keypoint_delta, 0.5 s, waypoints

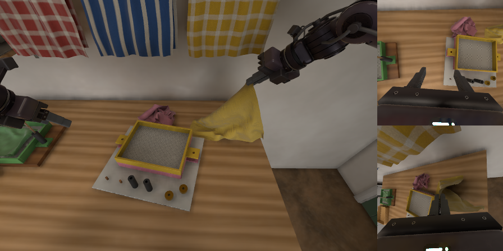R 204 298 471, -46 78 43, 88 46 10, 2. L -383 340 331, 17 89 42, 97 -8 -23, 69. Base. Head 0 47. Camera 594, 0 73 68, 100 0 0

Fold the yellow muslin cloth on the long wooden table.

R493442455505497513494497502 L500500500500500500500500500 B500500500
